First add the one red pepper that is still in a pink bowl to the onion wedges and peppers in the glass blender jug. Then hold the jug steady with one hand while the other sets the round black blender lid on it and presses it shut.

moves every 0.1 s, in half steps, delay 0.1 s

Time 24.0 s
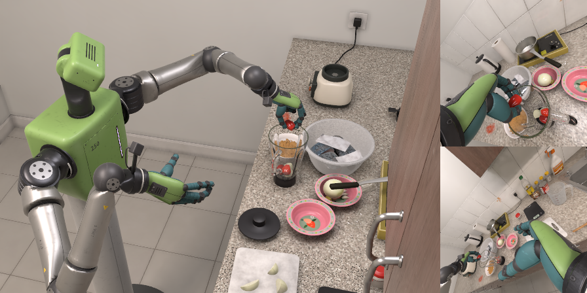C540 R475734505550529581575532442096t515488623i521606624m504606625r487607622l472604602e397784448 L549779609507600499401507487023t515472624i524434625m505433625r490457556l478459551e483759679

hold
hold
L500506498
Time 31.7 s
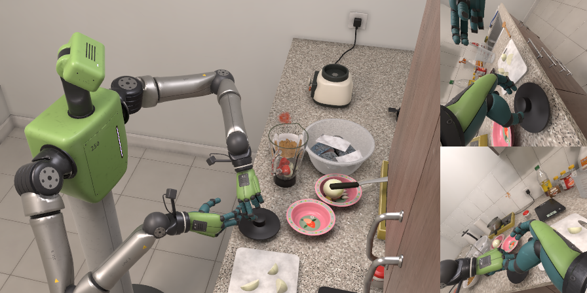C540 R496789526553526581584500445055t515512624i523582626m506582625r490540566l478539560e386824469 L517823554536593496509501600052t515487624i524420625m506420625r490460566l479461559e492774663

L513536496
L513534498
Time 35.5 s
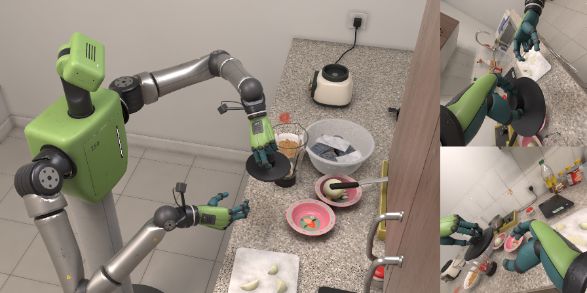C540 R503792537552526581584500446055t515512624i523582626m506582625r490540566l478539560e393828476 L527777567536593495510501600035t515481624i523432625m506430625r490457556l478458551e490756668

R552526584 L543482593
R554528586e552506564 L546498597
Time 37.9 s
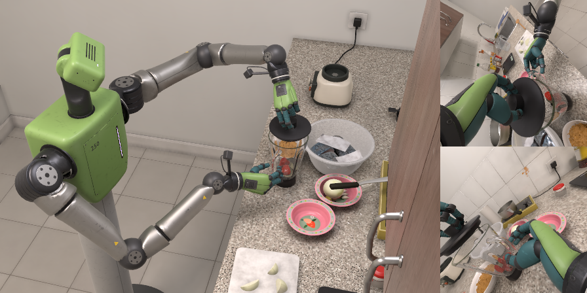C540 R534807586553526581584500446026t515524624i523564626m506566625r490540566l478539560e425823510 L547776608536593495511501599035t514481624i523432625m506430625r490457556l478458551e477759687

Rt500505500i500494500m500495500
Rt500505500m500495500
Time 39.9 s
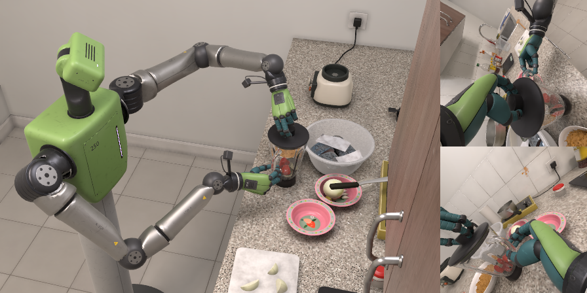C540 R534807585553526581584500445012t515532624i524559626m506559625r490542557l478541551e425823510 L546784608536593491510506599035t513481624i523432625m506430625r490457556l478458551e474761690

L502528502
L502520502
L502510502
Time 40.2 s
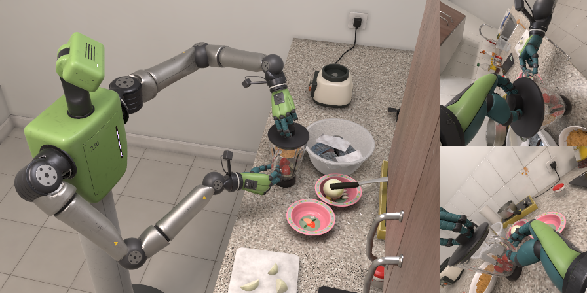C540 R534807585553526581584500445012t515532624i524559626m506559625r490542556l478541551e425823510 L546784608536593491510506599035t513481624i523432624m506430625r490457556l478458551e474761690

L502500502
L502492502
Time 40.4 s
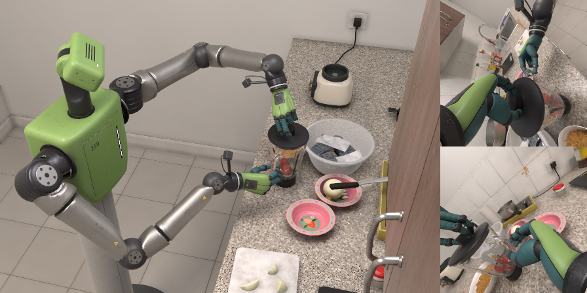C540 R534807585553526581584500445012t515532624i524559626m506559625r490542556l478541551e425823510 L546784608536593492510505599035t514480624i523432624m506429625r490457556l478458551e475761690

L500492500
hold
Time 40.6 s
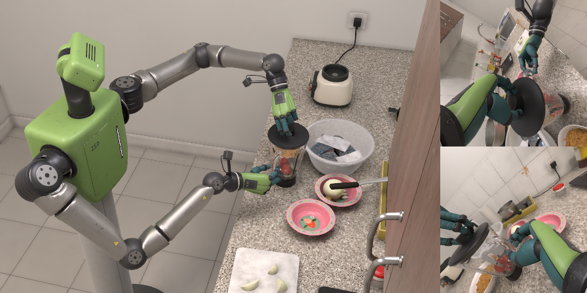C540 R534807586553526581584500445012t515532624i524559626m506559625r490542556l478541551e425823510 L546784608535593492511504599035t514480624i523432625m506429625r490457556l478458551e475761689

L500494500
hold
Rt502517495i498489496m499492497 Lt501478495i499509498m499512496
Rt501506499i499496499m500497499 Lt500493499i500503499m500504499
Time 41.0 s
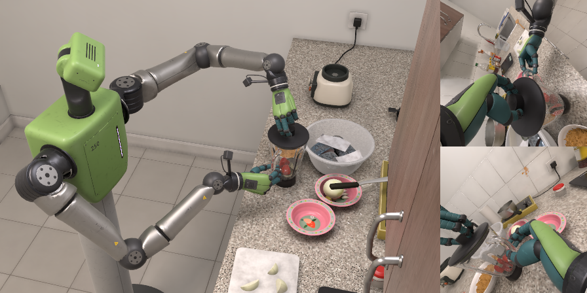C540 R534807585553526581584500445013t516532624i524559626m506559625r490542556l478541551e425823510 L546784608535593492511504599035t515481624i523431625m506429626r490457556l478458551e475761689

Rt500499500i500501500m500501500 Lt500501500i500499500m500499500
Rt500499500i500502500 Lt500501500
Rt500499500i500502500m500502500 Lt500501500i499498500m500499500
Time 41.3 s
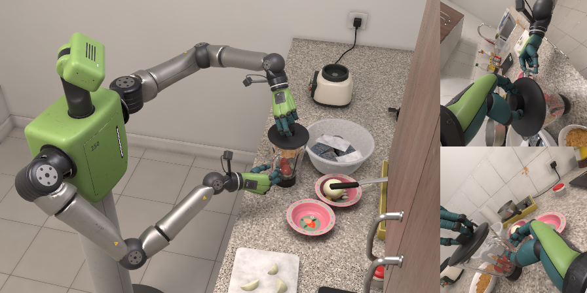C540 R534807585553526581584500445015t515530625i524560626m506560625r490542556l478541551e425823510 L546783608535593492511504599038t515482624i524430625m507428626r490457556l478458551e475761689

Rt500498500i500502500m500503500 Lt500502500i500498500m500498500
Rt500495500i500506500m500506500r500499501l500499501 Lt500505500i500494500m500494500r500501501l500501501
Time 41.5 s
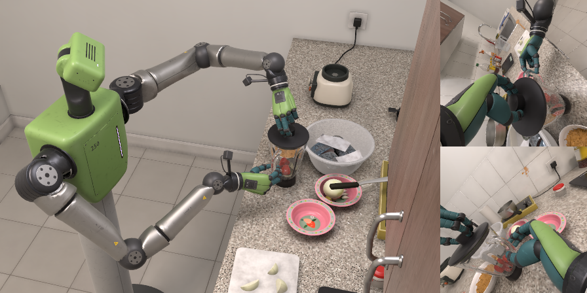C540 R534807586553526581584500446017t515529625i524561626m506561625r490542556l478541551e425823510 L546783608535593492511505599040t515483624i523429625m507427626r490457556l478458551e475761689

Rt500490499i500512499m500511499r501497503l501498503 Lt500509500i500488500m500489499r500501502
Rt500490500i499512499m500511500r500499506l501498505 Lt500507500r500502506l501502505
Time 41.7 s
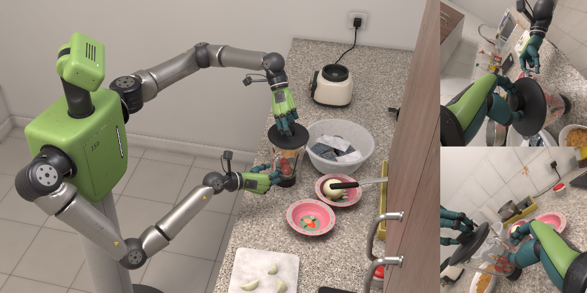C540 R534807586553526581584500446023t515526625i524564626m506565625r490541557l478541551e425823510 L546783608535593492511505599046t515486624i523426625m507423626r490458556l478459551e475761689

Rt500494500r500499505 Lt500504500i500493500r500501504l501501503
Rt500498500i500503500 Ll501501506
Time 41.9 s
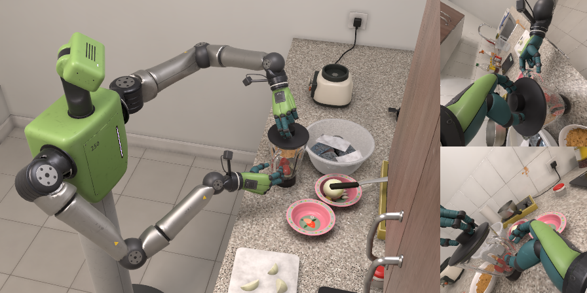C540 R534807586553526581584500446038t515520624i524573625m506573625r490540561l479539555e425823510 L546783608535593492511505599059t515491624i523418625m507416625r490459560l478460554e475761689

Rr500500502l500501503 Lr500500502
R500500498r500500502 L500498500i500499500l501501504
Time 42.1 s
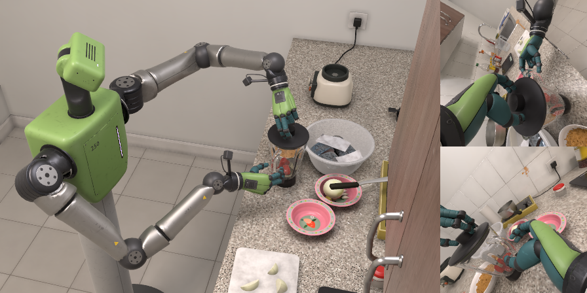C540 R534807586553526581584500446040t515519624i524574625m506574625r490540562l479539556e425823510 L546783608535593492511505599060t515491624i523417625m507416625r490459561l478461557e475761689

R495498491r500500502l500500503 L498488502t500499500r500500502l500500502
R487494482r500500502e498492467 L494474501r500500502
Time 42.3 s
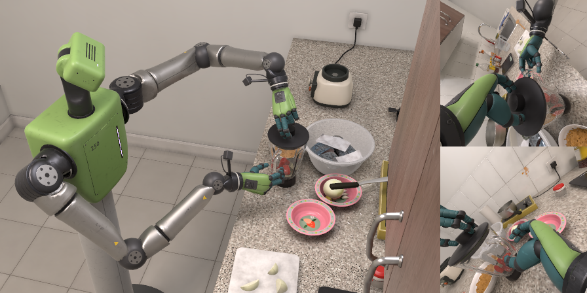C540 R534807585553526581584500446040t515519624i524574626m506574625r490540564l478540558e425823510 L546783608535593492511504599060t515491624i523416625m507416625r490459563l479461559e475761689

R476488463r500500502e494486440 L484450501r500500502
R467482446e481490432 L471432503r500500502
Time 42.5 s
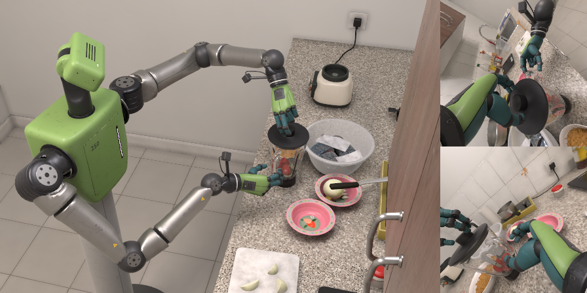C540 R532806583553526581584500445040t515519624i524574626m506574625r490540565l478539559e424823507 L545779609535593492511504599060t515491624i523416625m507416625r490459564l478461559e475760689

R455478431e470496426 L446428509r500500502
R450474424e463494422 L425438513
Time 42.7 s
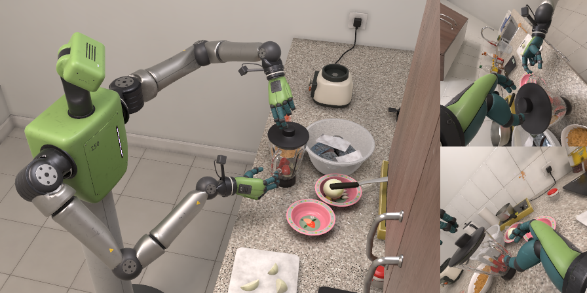C540 R528804576553526581584500445040t515519624i524574626m506574625r490540566l478539559e423822499 L541771609535593492511504599060t515491624i523416625m507416625r490459565l478461560e475758690

R453476429e461498434 L419452512
R462480441e462500449 L423466511
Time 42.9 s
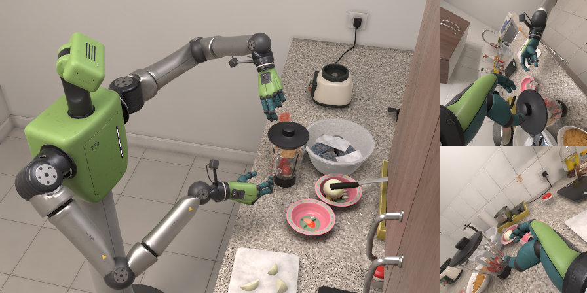C540 R522801567553526581584500445040t515519624i524574626m506574625r490540566l478539559e418821491 L532765611535593492511504599060t515491624i523416625m507416625r490460566l478461560e471757693

R475486459e474498465 L444480509
R484492475 L464488506
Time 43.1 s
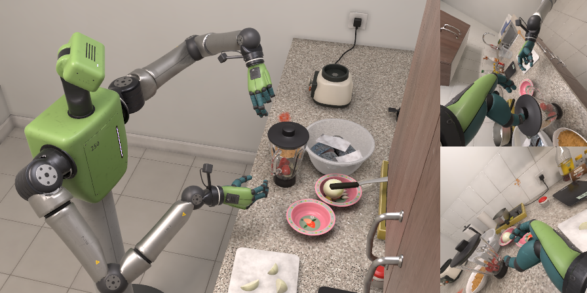C540 R518799562553526581584500445040t515519624i524574626m506574625r490540566l478539559e414821485 L524761612536593492511504599060t515491624i523416625m507416625r490460566l478461560e468757696

R492498488 L486494502
hold
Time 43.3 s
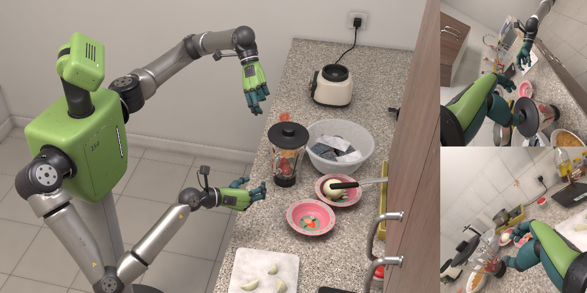C540 R517799559553526581584500445040t515519624i524574626m506574625r490540566l478539559e412821483 L521760612535593492511504599060t515491624i523416625m507416625r490460566l478461560e466757697

hold
hold
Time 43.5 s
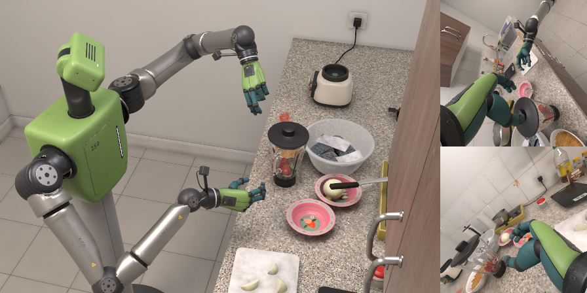C540 R517799559553526581584500445040t515519624i524574626m506574625r490540566l478539559e412821482 L521760612535593492511504599060t515491624i523416625m507416625r490460566l478461560e466757697

hold
hold
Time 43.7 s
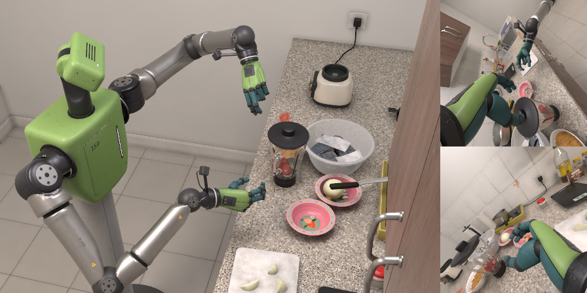C540 R517799559553526581584500446040t515519624i524574626m506574625r490540566l478539559e412821482 L521760612535593492511504599060t515491624i523416625m507416625r490460566l478461560e466757697

hold
hold
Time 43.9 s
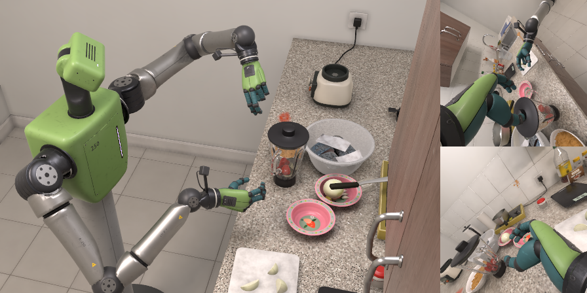C540 R517799559553526581584500446040t515519624i524574626m506574625r490540566l478539559e412821482 L521760612535593492511504599060t515491624i523416625m507416625r490460566l478461560e466757697

hold
hold
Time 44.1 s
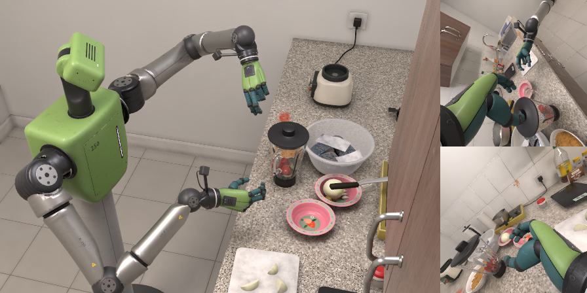C540 R517799559553526581584500446040t515519624i524574626m506574625r490540566l478539559e412821482 L521760612535593492511504599060t515491624i523416625m507416625r490460566l478461560e466757697

hold
hold
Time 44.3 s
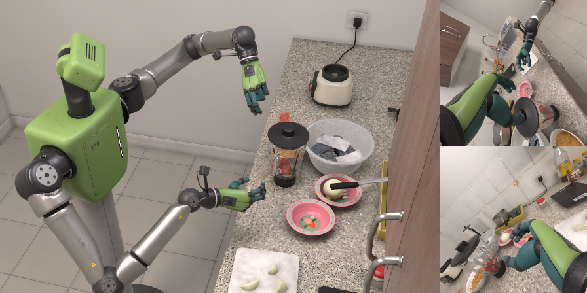C540 R517799559553526581584500446040t515519624i524574626m506574625r490540566l478539559e412821482 L521760612535593492511504599060t515491624i523416625m507416625r490460566l478461560e466757697

done
